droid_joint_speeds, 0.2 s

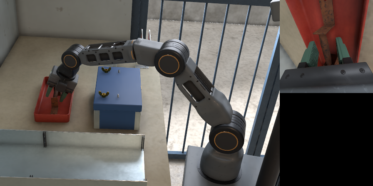R joints 6 37 70 0 48 72, 684 -70 857, 42 -5 -91, -89 -22 -40, 42. Torso joints 296. Base. Camera 212 1094 1648, 12 -84 -53, -98 -18 6

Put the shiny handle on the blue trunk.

[0.00, -0.11, 0.05, 0.00, 0.06, 0.00, 0.55, 0.000, 0.000, 0.000, 0.00]
